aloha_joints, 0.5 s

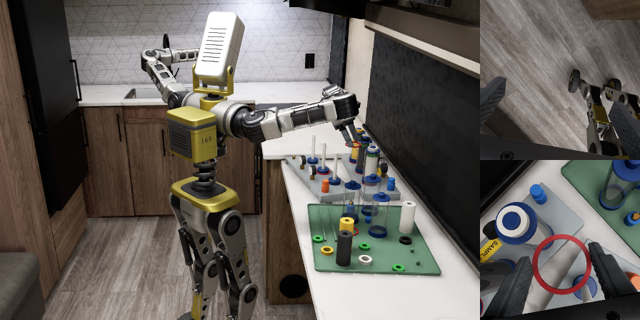R joints 114 50 -113 103 -101 100 123, 469 -335 226, 13 -48 -87, -97 -26 -1, 60. L joints -7 116 17 106 117 -91 22, 359 395 296, 0 0 -100, 0 -100 0, 110. Torso joints 480. Base. Camera -1020 -1314 862, 62 69 -38, 74 -67 -1
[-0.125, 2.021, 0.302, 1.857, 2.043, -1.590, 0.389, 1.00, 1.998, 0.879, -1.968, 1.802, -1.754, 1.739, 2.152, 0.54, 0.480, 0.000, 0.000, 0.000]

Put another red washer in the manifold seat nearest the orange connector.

[-0.125, 2.020, 0.301, 1.858, 2.042, -1.589, 0.389, 1.00, 1.965, 0.860, -1.947, 2.024, -1.782, 1.708, 2.213, 0.47, 0.480, 0.000, 0.000, 0.000]
